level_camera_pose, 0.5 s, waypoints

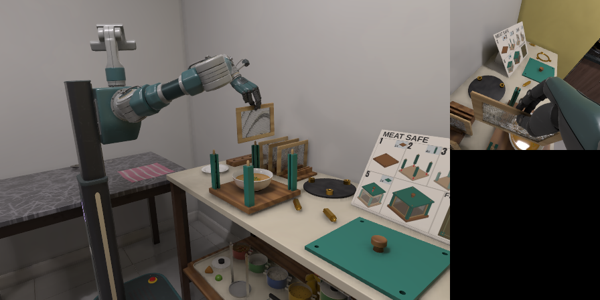R 124 119 1215, 29 95 15, 55 -4 -83, 1, tips 15 38 124, 24 54 126, 6 55 125, -10 42 56, -22 42 51. Base. Camera 476, -1 24 97, 100 5 0
R531530554529595515555496417001t500500500i500500500m500500500r500500500l500500500 B500500500

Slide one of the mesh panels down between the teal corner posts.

R508528551528595513555495416000t502517493i497491496m500492496r499500500l501499501
